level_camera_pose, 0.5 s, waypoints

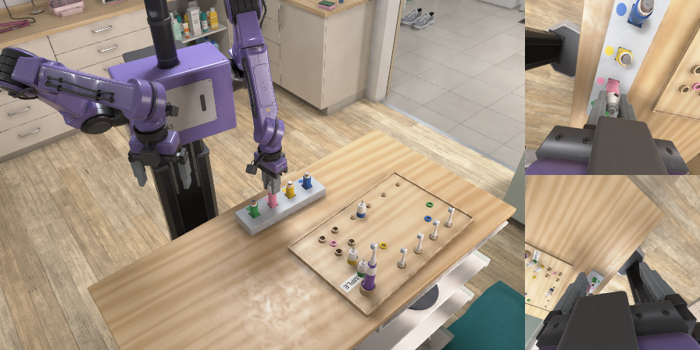R -254 638 734, 0 100 0, -99 0 13, 94. L -17 895 978, 0 100 0, 68 0 -74, 25. Base. Camera 1004, -3 65 76, 100 5 0
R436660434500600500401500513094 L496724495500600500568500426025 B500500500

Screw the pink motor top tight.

R437659434 L496724494500600500458500409000
